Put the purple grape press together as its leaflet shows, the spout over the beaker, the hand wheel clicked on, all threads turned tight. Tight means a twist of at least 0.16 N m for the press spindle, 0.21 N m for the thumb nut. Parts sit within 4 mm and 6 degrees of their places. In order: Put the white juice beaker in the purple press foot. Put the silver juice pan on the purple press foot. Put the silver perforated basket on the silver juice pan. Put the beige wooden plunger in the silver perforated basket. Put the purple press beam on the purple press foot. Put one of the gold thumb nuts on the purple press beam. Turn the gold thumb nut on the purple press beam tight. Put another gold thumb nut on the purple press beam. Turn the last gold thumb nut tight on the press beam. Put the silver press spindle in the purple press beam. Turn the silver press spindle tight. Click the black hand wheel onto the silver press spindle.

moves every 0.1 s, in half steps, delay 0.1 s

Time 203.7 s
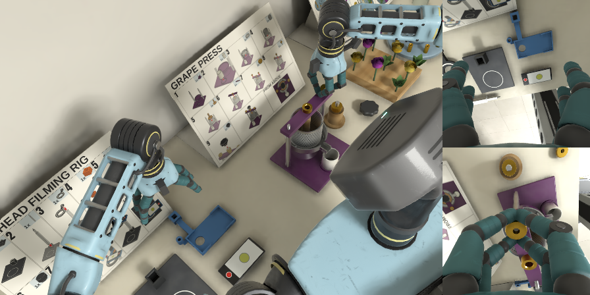C555 R543704433500600500541500409000t519494630i519506630m481506631r481495630e616651410 L446692354500600500586500552112t519566631i519434631m481434631r481566631e425650281

R500496497500648500500
R500496497500648500500
R500496497500648500500e496488499
R500496497500648500500
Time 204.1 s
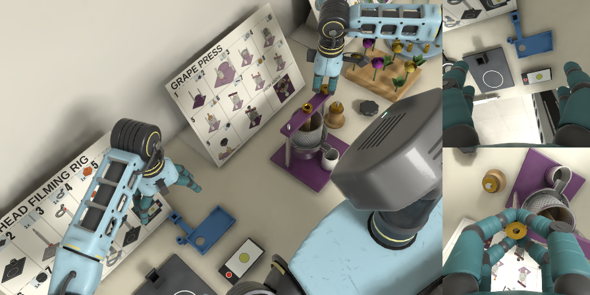C555 R543704433500600500448500415000t519494630i519506630m481506631r481495630e616650410 L446692354500600500586500552112t519566631i519434631m481434631r481566631e425650281

R500496497500648500500
R501496499500640500500
R501496499500600500500
R500496497500556500500
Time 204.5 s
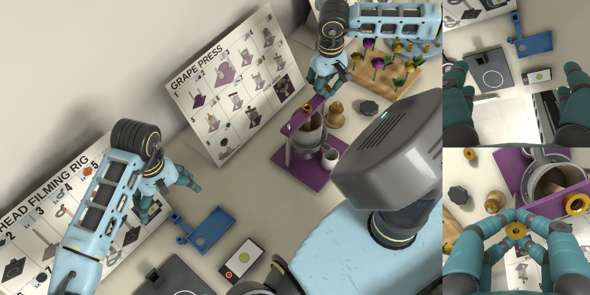C555 R543704433500600500405500470000t519494630i519506630m481506631r481495630e616649409 L446692354500600500586500552112t519566631i519434631m481434631r481566631e425650281

hold
Rt499507498i500490496m500488495r500510496
hold
Rt499507497
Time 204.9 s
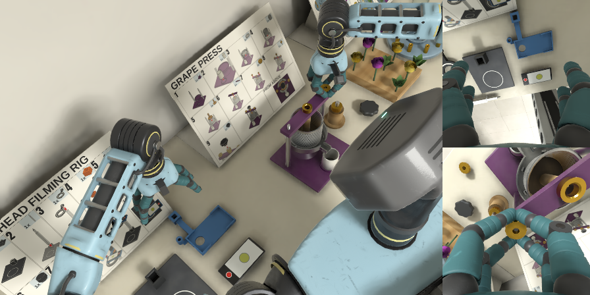C555 R543704433500600500401500486000t519494631i519506631m481506631r481494630e616649409 L446692354500600500586500552112t519566631i519434631m481434631r481566631e425650281

Rt500503498i500496498m500495497r500505498
R501498499500498500500t500499500i500501500m500501500r500499500
Rt500489500i500511500m500511500r500489500
Rr500489500
R501498499500476500500t499491500i500510500r500489500
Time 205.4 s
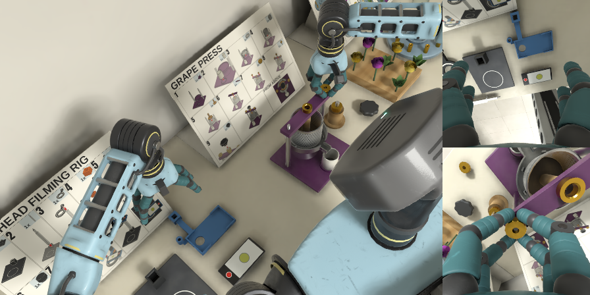C555 R543704433500600500401500485007t519488631i519511631m481511631r481489631e616649409 L445692354500600500586500552112t519566631i519434631m481434631r481566631e425650281

R501500499500430500500t500497500i500505500r500495500e497498500
R501500499500388500500i500502500r500499500
R501500499500364500500
R501498496500356500500
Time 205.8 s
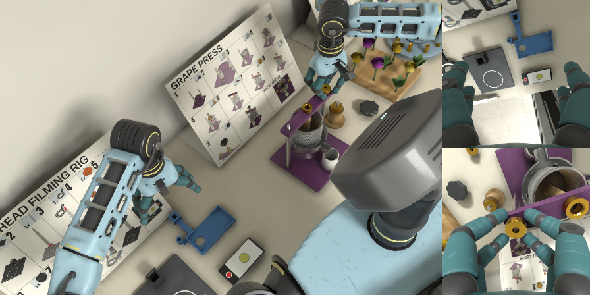C555 R543704433500600500416500446019t519482631i519518631m481517631r481482631e616649409 L445692354500600500586500552112t519566631i519434631m481434631r481566631e425650281

R503498497500354500500
R503500497500352500500e499504501
R501500499500352500500
R501500499500352500500
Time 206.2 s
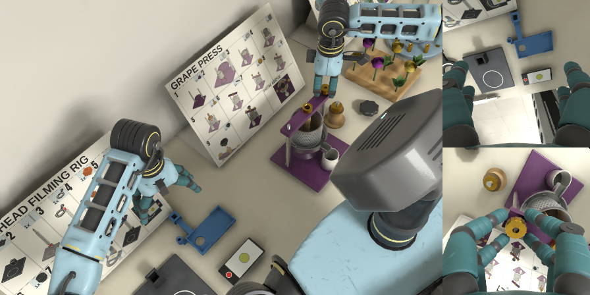C555 R543704433500600500485500401019t519482631i519518631m481517631r481483631e616650410 L445692354500600500586500552112t519566631i519434631m481434631r481566631e425650281

R501498499500352500500
R501498499501352501500
R501498499501352501500e499504501
R501500499500352500500
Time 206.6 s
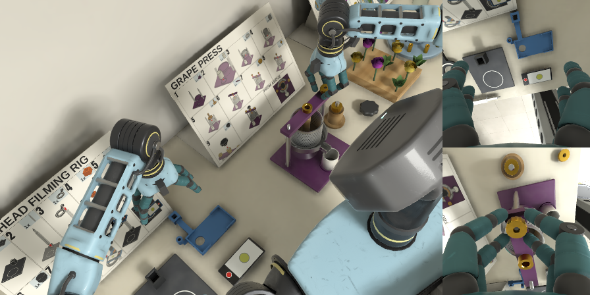C555 R543704433500600500565500424019t519482631i519518631m481517631r481483631e616651410 L445692354500600500586500552112t519566631i519434631m481434631r481566631e425650281

R501498499500352500500
R501498499500352500500
R501500499500352500500
R501500499500352500500e499504501
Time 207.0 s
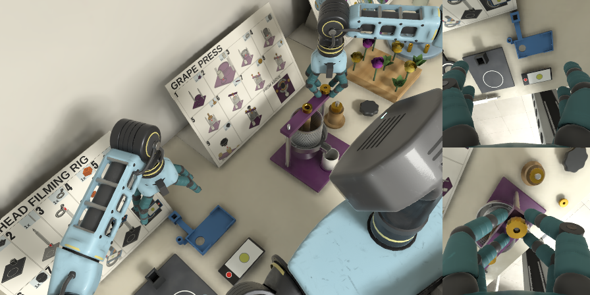C555 R543703433500600500600500500019t519482631i519518631m481517631r481483631e616652410 L445692354500600500586500552112t519566631i519434631m481434631r481566631e425650281

R501500499499352501500
R501498499499352501500
R501498499499354501500
R501498499501354501500e499506501
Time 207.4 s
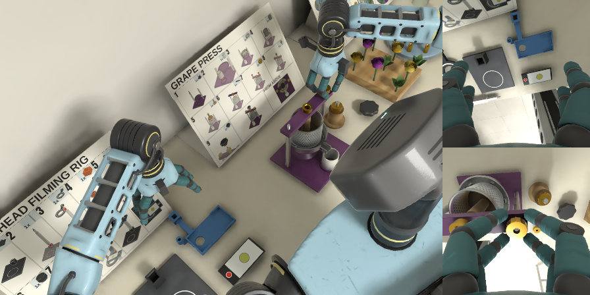C555 R543704433500600500565500576019t519482631i519518631m481517631r481483631e616653410 L445692354500600500586500552112t519566631i519434631m481434631r481566631e425650281

R501500499501352501500
R501500499500352500500
R503500497500352500500e496502502
R500500497500352500500
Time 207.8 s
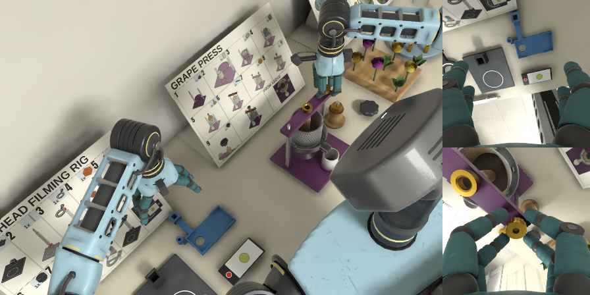C555 R543704433500600500486500599019t519482631i519518631m481517631r481483631e616655411 L445692354500600500586500552112t519566631i519434631m481434631r481566631e425650281

R500498497500352500500
R501498499500378500500
R501498499500424500500
hold
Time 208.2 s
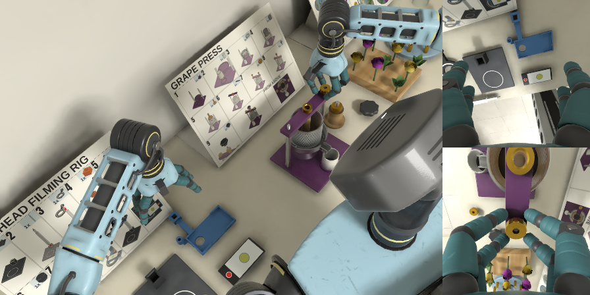C555 R543704433500600500420500560019t519482631i519518631m481517631r481483631e616655411 L445692354500600500586500552112t519566631i519434631m481434631r481566631e425650281

hold
hold
hold
R503500497500498500500t500505500i500495500m500494500r500505500
hold
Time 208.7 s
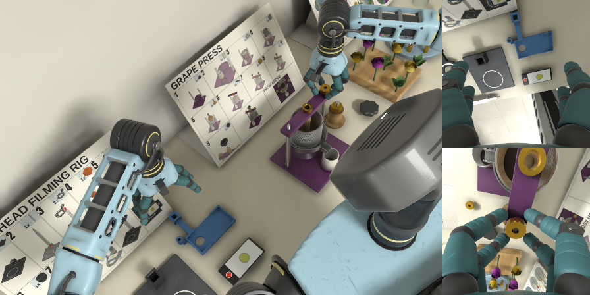C555 R543703433500600500415500553017t519484631i519517631m481516631r481484631e616656411 L445692354500600500586500552112t519566631i519434631m481434631r481566631e425650281

Rt500505500i500495500m500494500r500505500
Rt500505500i500495500m500494500r500505500
Rt500505500i500495500m500494500r500505500
R501498499500508500500t500505500i500495500m500494500r500505500
